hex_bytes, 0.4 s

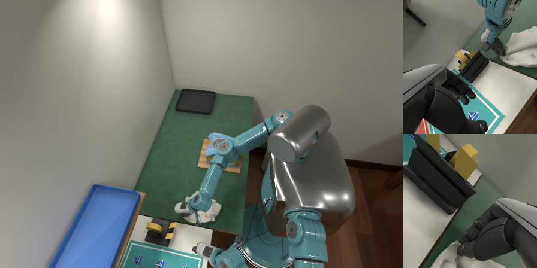R -153 1173 388, 0 100 0, -97 0 23, 0, tips 14 36 126, 20 50 125, 5 49 127. L -31 1042 180, 0 100 0, 90 0 -43, 40, tips 15 -19 124, 21 -75 126, 4 -74 125. Base. Camera 1195, -4 78 62, 100 5 0

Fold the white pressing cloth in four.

7D77FF7A0800800800FFF80680B7F2800800800800800800800800800800800800956800800800800800800800800800800800800
